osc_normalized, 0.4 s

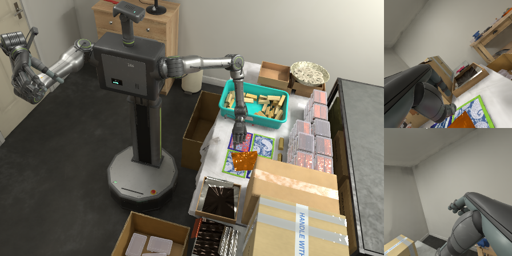R 707 5 1660, 8 83 -54, 91 16 38, 114, tips 18 -13 147, 25 124 148, 5 125 149, -15 125 145, -33 123 122. L 79 693 889, 55 14 -82, -83 -3 -56, 10, tips 18 -36 148, 18 -75 149, 8 -52 88, -12 -48 79, -26 -47 71. Camera 1434 668 2360, -69 -14 -71, -26 96 7

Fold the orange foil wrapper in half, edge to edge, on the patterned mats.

[0.000, 0.000, 0.000, 0.000, 0.000, 0.000, -1.00, 0.000, 0.000, 0.000, 0.000, 0.000, 0.000, 0.000, 0.000, 0.000, 0.000, 0.000, 0.000, 0.000, 0.000, 0.000, -0.327, 0.258, -0.267, -0.164, 0.209, 0.273, 0.83, 0.000, 0.000, 0.000, 0.000, 0.000, 0.000, 0.000, 0.000, 0.000, 0.000, 0.000, 0.000, 0.000, 0.000, 0.000]
